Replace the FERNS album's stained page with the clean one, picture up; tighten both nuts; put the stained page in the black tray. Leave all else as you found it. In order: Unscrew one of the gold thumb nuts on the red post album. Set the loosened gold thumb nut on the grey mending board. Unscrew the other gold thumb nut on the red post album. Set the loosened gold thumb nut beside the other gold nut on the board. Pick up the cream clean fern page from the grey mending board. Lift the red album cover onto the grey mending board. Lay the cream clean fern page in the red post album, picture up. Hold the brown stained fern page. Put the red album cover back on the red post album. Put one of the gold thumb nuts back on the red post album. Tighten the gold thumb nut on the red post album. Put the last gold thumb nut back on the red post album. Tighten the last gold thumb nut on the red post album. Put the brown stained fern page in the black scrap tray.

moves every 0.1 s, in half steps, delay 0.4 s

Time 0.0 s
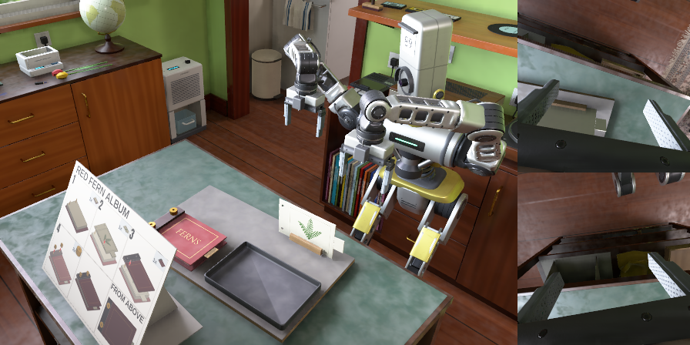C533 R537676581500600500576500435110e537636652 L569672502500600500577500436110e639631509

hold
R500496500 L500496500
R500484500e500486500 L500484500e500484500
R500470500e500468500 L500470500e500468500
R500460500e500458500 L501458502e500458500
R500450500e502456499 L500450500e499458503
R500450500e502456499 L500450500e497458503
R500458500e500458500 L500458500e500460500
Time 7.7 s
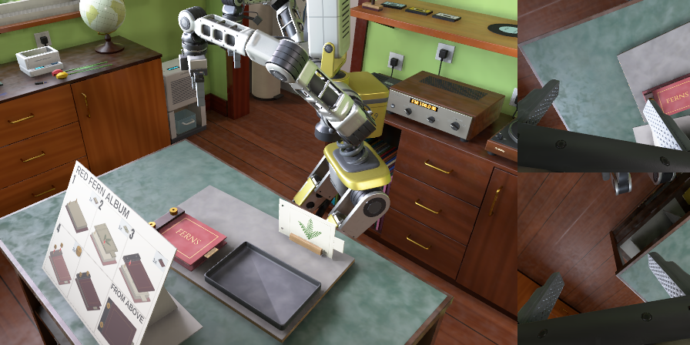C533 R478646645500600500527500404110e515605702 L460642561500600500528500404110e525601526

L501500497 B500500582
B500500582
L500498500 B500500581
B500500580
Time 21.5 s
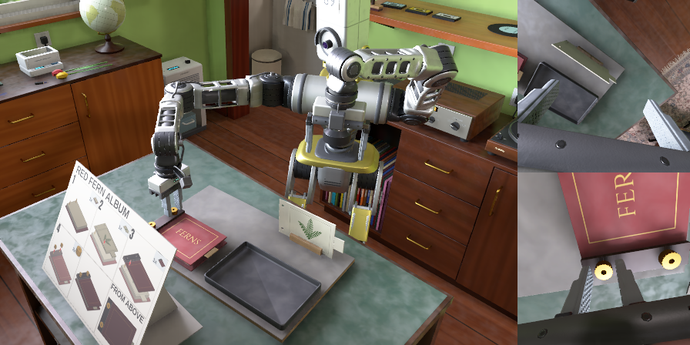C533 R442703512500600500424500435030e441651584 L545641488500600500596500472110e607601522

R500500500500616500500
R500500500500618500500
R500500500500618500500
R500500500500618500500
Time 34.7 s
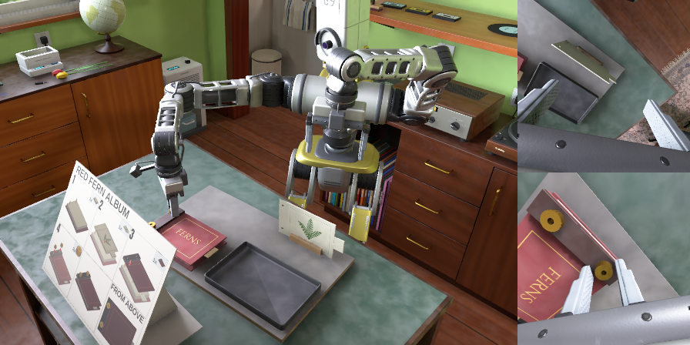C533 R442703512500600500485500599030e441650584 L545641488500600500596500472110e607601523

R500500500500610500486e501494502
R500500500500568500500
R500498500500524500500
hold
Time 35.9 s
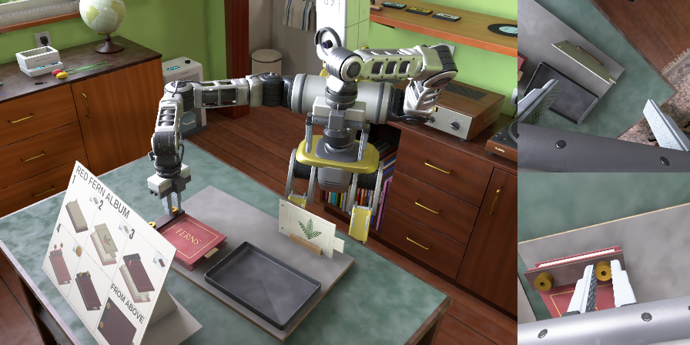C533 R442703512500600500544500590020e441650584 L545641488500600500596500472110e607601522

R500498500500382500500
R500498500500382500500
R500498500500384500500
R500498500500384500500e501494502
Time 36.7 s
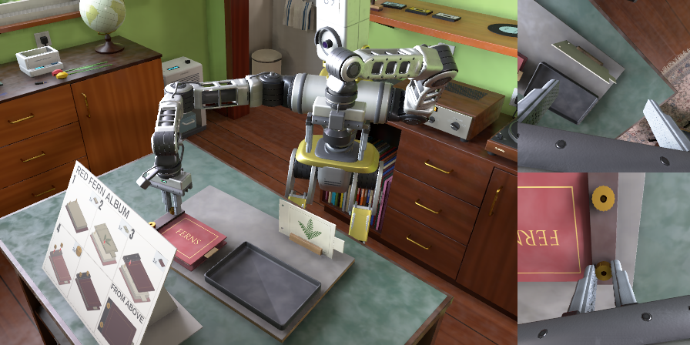C533 R442703512500600500403500524020e441650584 L545642488500600500596500472110e607601522

R501498502500382500500
R500498500500382500500
R500498500500384500500e501496502
R500498500500384500500
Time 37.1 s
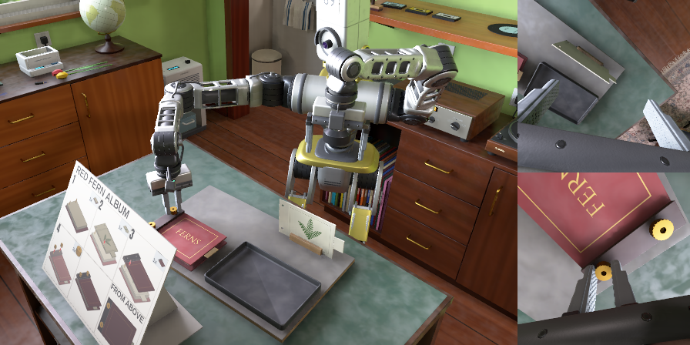C533 R442703512500600500421500439020e441651584 L545641488500600500596500472110e607601522

R500498500500382500500
R500498500500382500500
R500498500500382500500
R500498500500382500500e501494502
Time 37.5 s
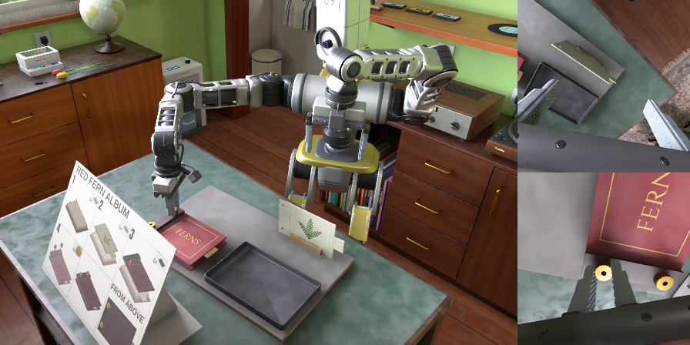C533 R442703512500600500498500400020e441650584 L545641488500600500596500472110e607601522

R500498500500390500510
R500498500500432500500
hold
R500498500500496500500
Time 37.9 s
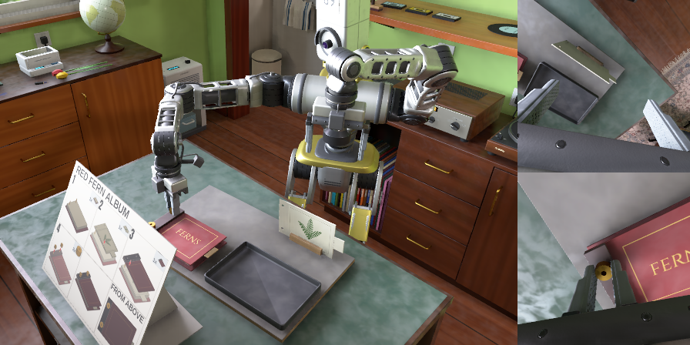C533 R442703512500600500577500436020e441650584 L545641488500600500596500472110e607601522

hold
hold
hold
hold
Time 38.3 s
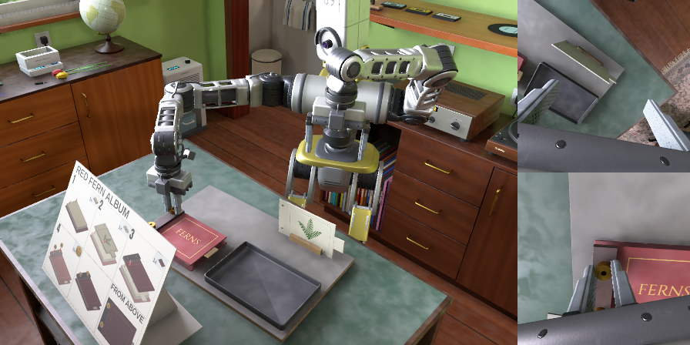C533 R442703512500600500593500463020e441650584 L545641488500600500596500472110e607601522

R500502500500510500500
R500502500500550500500
R500500500500594500500
R500500500500614500500
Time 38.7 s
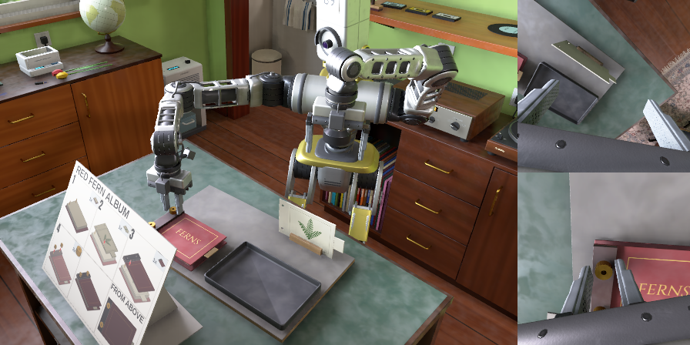C533 R442703512500600500593500463030e441650584 L545641488500600500596500472110e607601522

R500500500500616500500
R500500500500618500500e501492502
R500500500500618500500
R500498500500618500500
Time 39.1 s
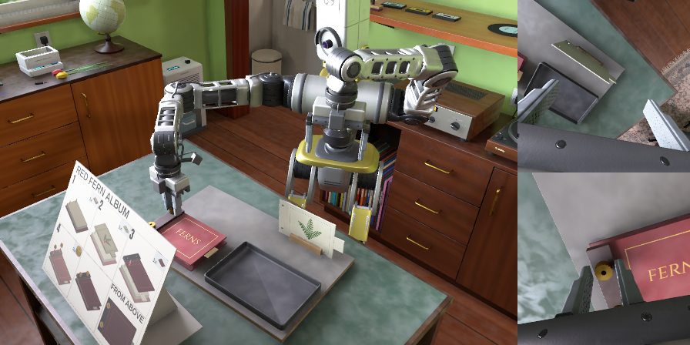C533 R442703512500600500556500417030e441651584 L545641488500600500596500472110e607601522

R500500500500618500500
R500500500500616500500
R500500500500616500500
R500500500500618500500
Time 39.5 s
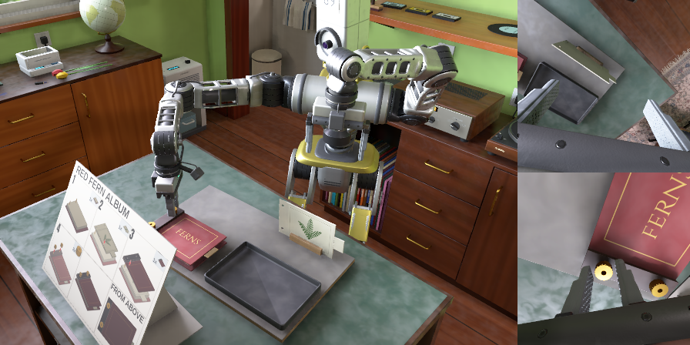C533 R442703512500600500470500405030e441650584 L545641488500600500596500472110e607601522

R500500500500618500500
R500500500500618500500e500496500
R500500500500618500500
R500500500500616500500
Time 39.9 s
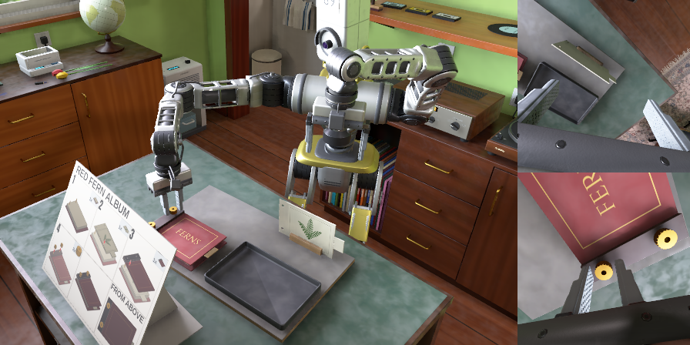C533 R442703512500600500407500464030e441650584 L545641488500600500596500472110e607601522

R501502502500616500500
R500500500500618500500e501492502
R500500500500618500500
R502498499500618500500
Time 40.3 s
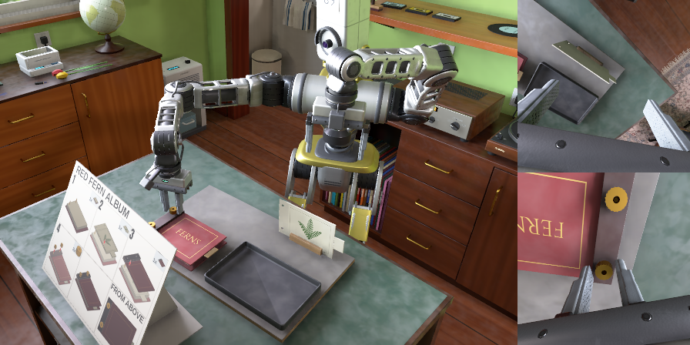C533 R442703512500600500413500550030e441650584 L545641488500600500596500472110e607600522

R500500500500618500500
R500500500500618500500
R500500500502618499500
R500500500500616500500
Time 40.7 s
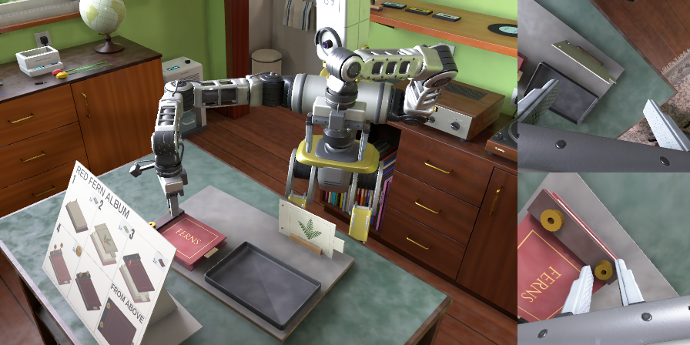C533 R442703512500600500485500599030e441649584 L545641488500600500596500472110e607601522

R500500500500608500500
R500500500500568500500
R500500500500524500500
hold
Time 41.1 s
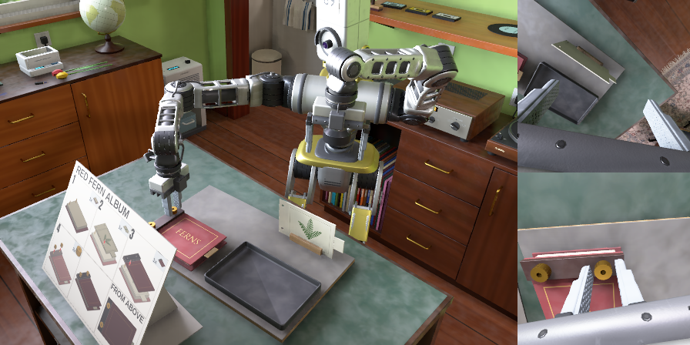C533 R442703512500600500568500574030e441650584 L545641488500600500596500472110e607601522

hold
R500500500500500500487
hold
hold
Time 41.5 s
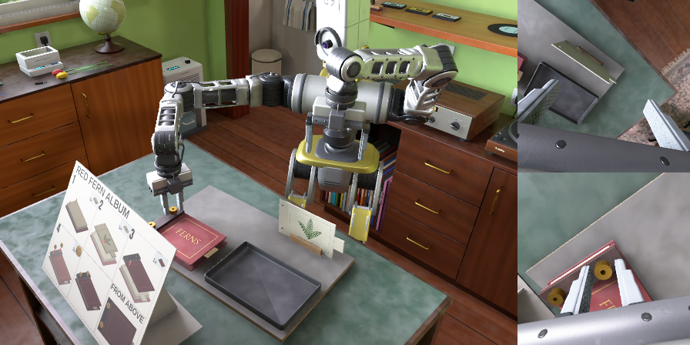C533 R442703512500600500587500550030e441650584 L545641488500600500596500472110e607601522

hold
R500500500500490500500
R500500500500450500496e500496500
R500500500500406500500
R500500500500386500500
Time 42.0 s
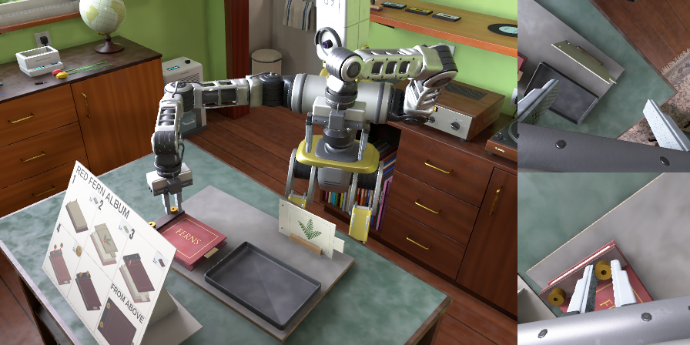C533 R442703512500600500587500549020e441650584 L545641488500600500596500472110e607601522

R500500500500384500500
R500500500500382500500e501494502
R500500500500382500500
R500500500500382500500
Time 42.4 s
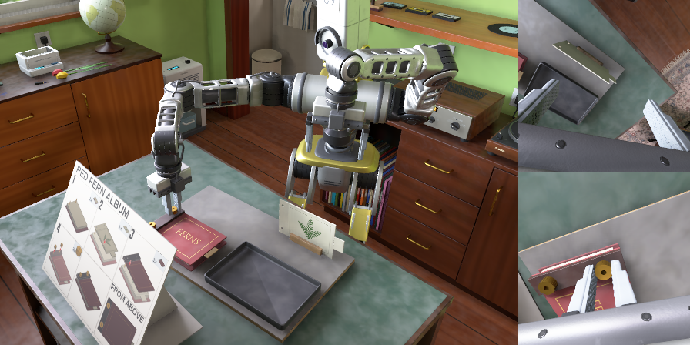C533 R442703512500600500554500584020e441650584 L545641488500600500596500472110e607600522

R500500500500382500500
R500500500500382500500
R500500500500384500500
R500500500500384500500
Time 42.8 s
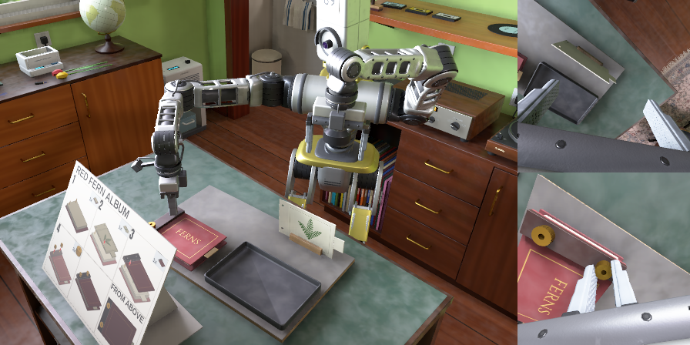C533 R442703512500600500468500595020e441650584 L545641488500600500596500472110e607601522

R500500500500382500500
R500500500500382500500e501494502
R500500500500382500500
R500500500500382500500
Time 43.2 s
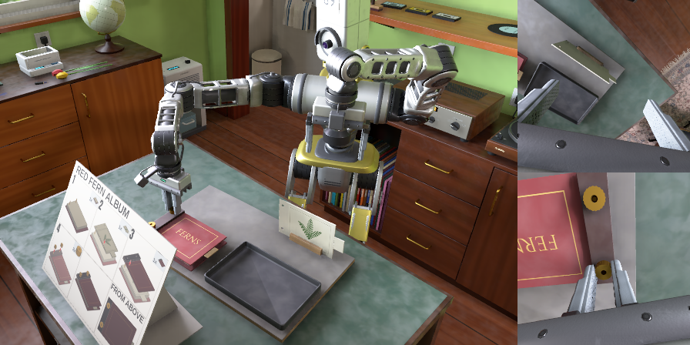C533 R442703512500600500406500534020e441650584 L545641488500600500596500472110e607601522

R500500500500382500500
R500500500500382500500
R500500500500382500500
R500500500500384500500
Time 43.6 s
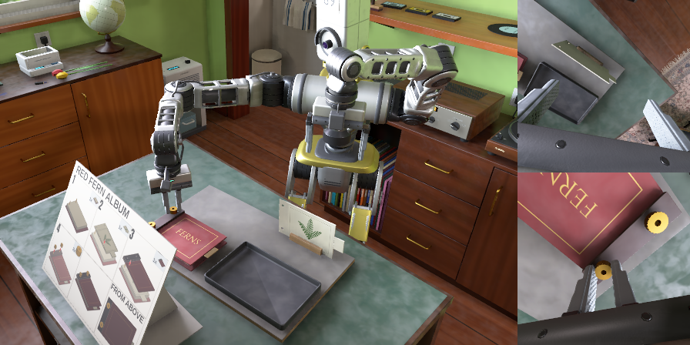C533 R442703512500600500415500448020e441650584 L545641488500600500596500472110e607601522

R500500500500384500500e501492502
R500500500500382500500
R500500500500382500500
R500500500500382500500
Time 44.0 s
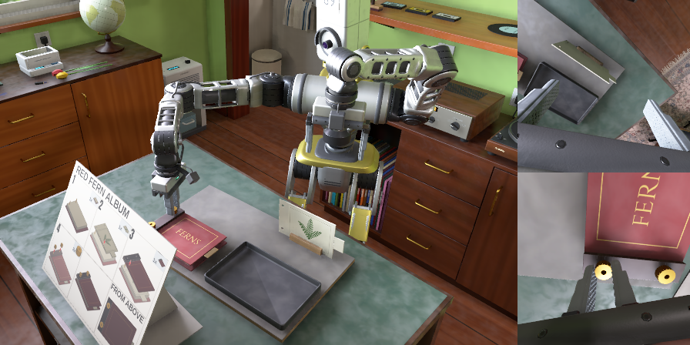C533 R442703512500600500488500401020e441651584 L545641488500600500596500472110e607601522

R500500500500390500500
R500500500500432500500
hold
R500496500
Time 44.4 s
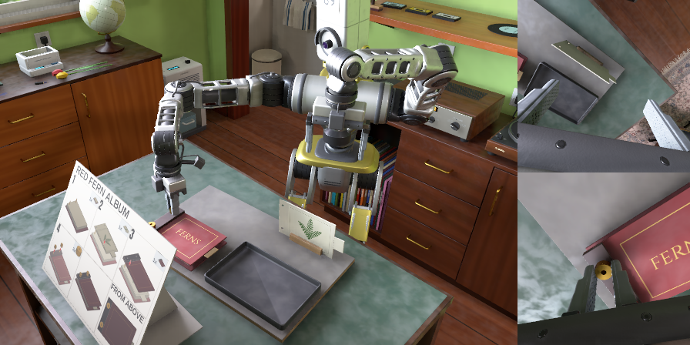C533 R442703512500600500570500428020e441650584 L545641488500600500596500472110e607601522

R500492500500500500500
R500486500
R500480500
R500476500
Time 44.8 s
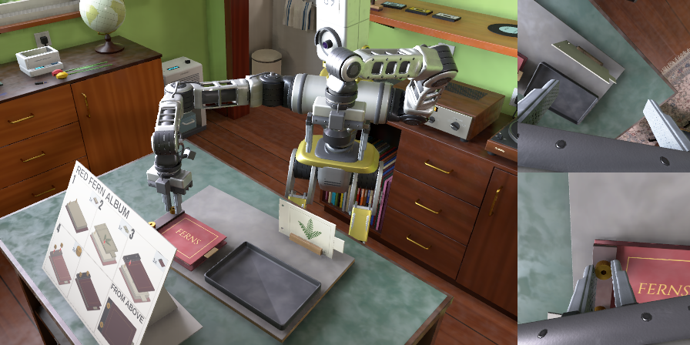C533 R442703512500600500593500462020e441650584 L545641488500600500596500472110e607601522

R500476500
R500484500
hold
hold
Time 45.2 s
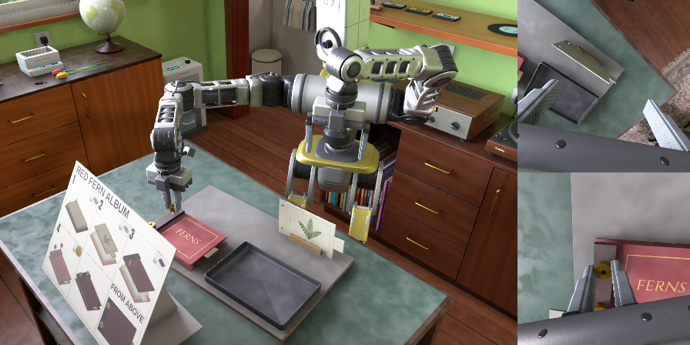C533 R442699512500600500593500462020e441649584 L545641488500600500596500472110e607601522

hold
R505502509500518500500
R511502520500540500500
R518504536500568500500
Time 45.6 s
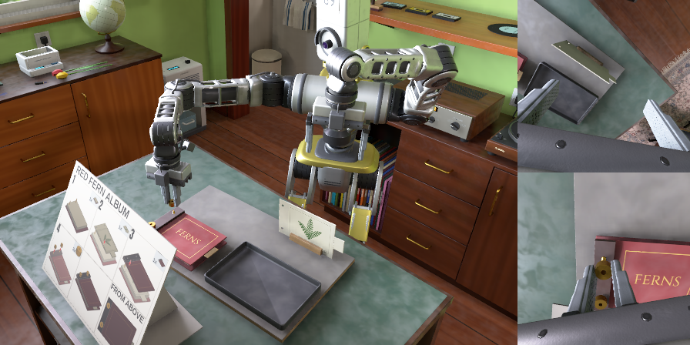C533 R442696512500600500593500462020e441649584 L545641488500600500596500472110e607601522

R527504550500594500500
R529506558499608498500e490502554
R530506560499612498500e493498555
R532506559501614497500
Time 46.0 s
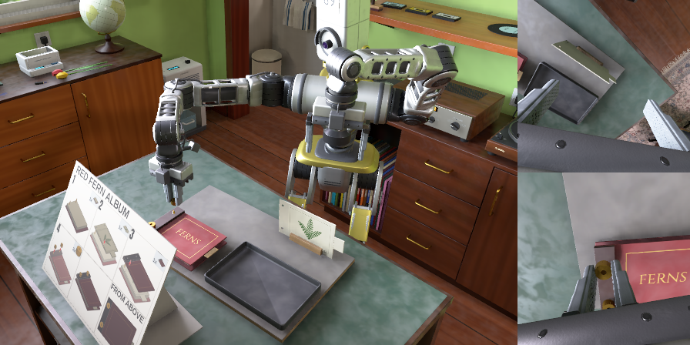C533 R444697516500600500577500437020e440649588 L545641488500600500596500472110e607601522

R531508557502614499500
R528516554502606499500
R524524547500590500500
R514538531500558500500
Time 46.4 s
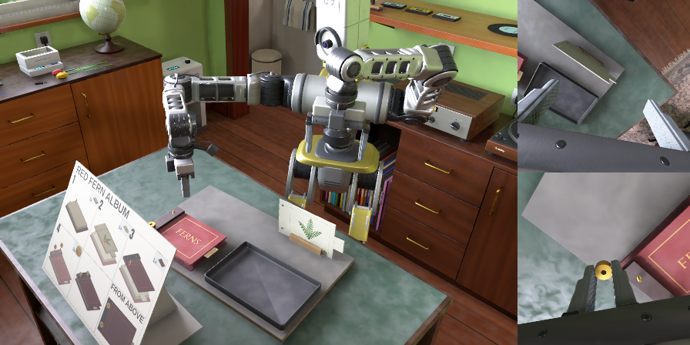C533 R451698529500600499504500400020e438650600 L545642488500600500596500472110e607601522

R506550513500528500500
R503544503
R500532500
R500518500
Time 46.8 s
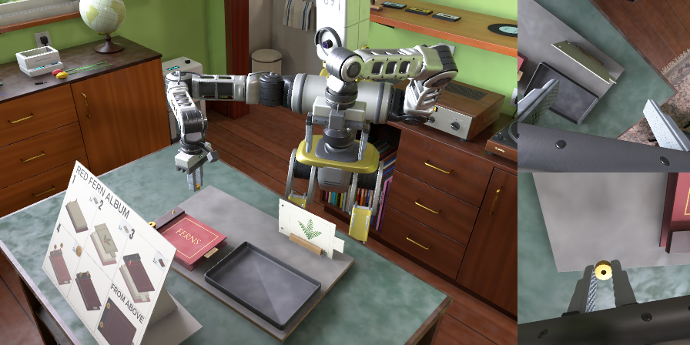C533 R456704539499600500443500418020e438652609 L545641488500600500596500472110e607601522

R500508500
R500504500
R500502500500500500510
hold
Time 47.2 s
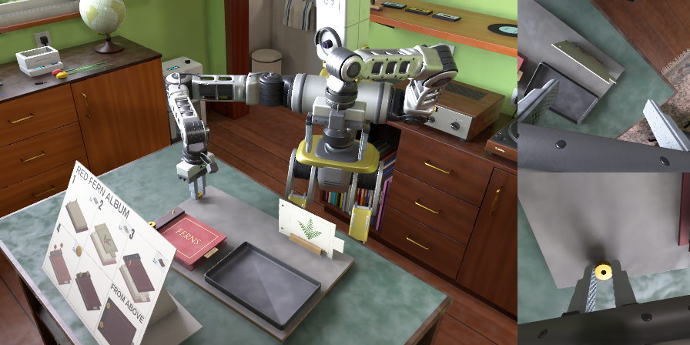C533 R456711540500600500440500420020e438653609 L545641488500600500596500472110e607601522

hold
hold
hold
hold
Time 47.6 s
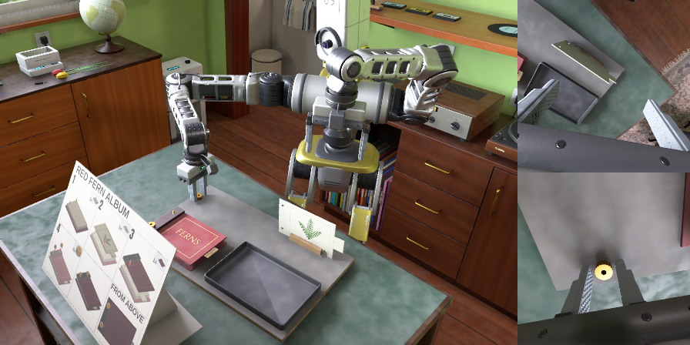C533 R456712540500600500440500420030e438653609 L545641488500600500596500472110e607601522

R500490500500514500500
R500478500500532500500
R500462500500562500500
R499448498500586500500
R496446495500596500500
R492454488500600500500e500486487
R483468474500602500500e501486477
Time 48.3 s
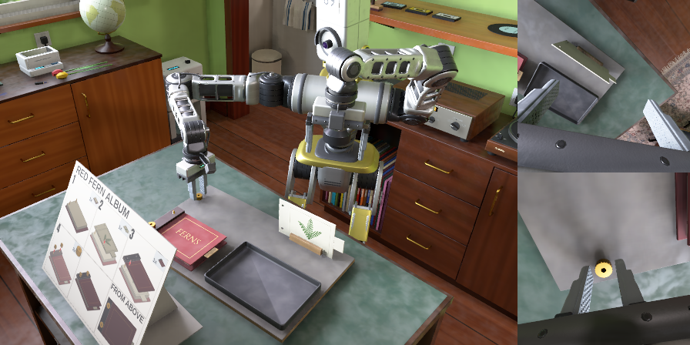C533 R456709540500600500427500432030e438653609 L545641488500600500596500472110e607601522

R475482462500602500500e501490464
R469492451500606500500e501492458
R466494446500610500500
R466494446500608500500
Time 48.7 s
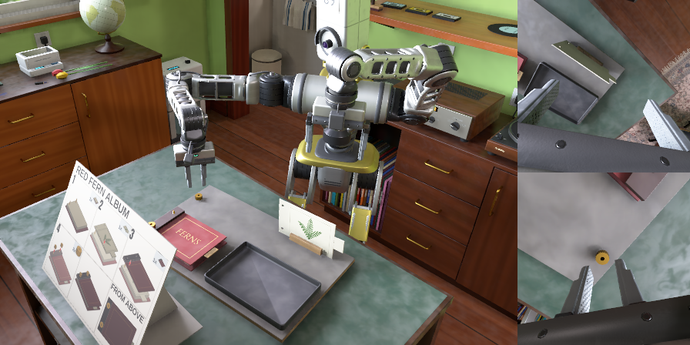C533 R455697538500600500400500499030e438650606 L545641488500600500596500472110e607600522

R468494447500606500500
R468494447500608500500
R466496446501610502500
R466496446499606503500e513488449
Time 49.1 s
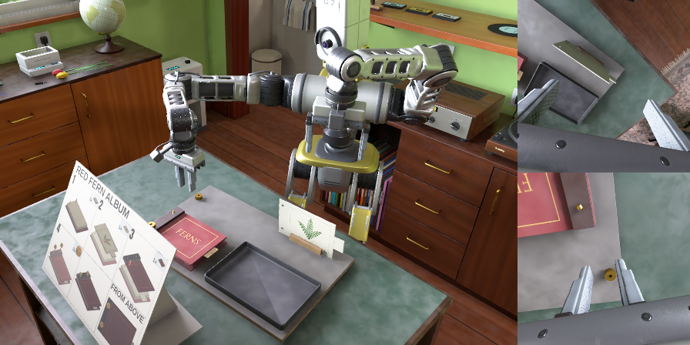C533 R448695527500600500431500573030e439649596 L545641488500600500596500472110e607600522

R467496450499604503500
R467494450498602501500
R469494449500602500500
R469494449500602500500
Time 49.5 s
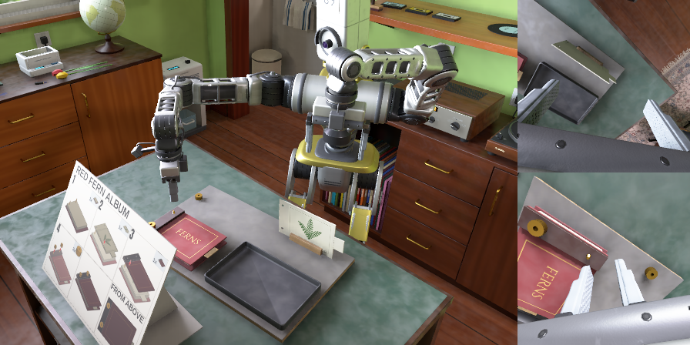C533 R441694515500600501507499600030e441647585 L545641488500600500596500472110e607601522

R469496451499596503500
R478498465499572503500
R487498479500544500500
R492498490500520500500
